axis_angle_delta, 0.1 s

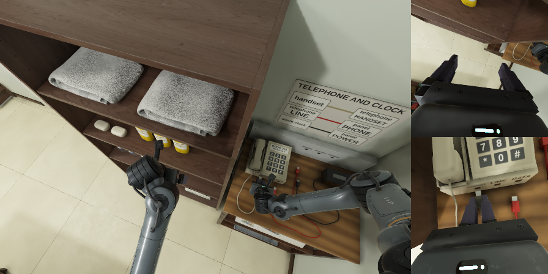R 328 -394 820, 43 -46 -77, -73 -69 0, 15. L 458 -19 1106, 15 -23 -96, -65 -76 8, 94. Base. Camera 218 -31 1773, 43 -23 -88, -47 -88 0

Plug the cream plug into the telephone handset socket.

right position: 0.2 -0.2 0.0; gripper: 0.0
left position: 0.0 0.0 0.0
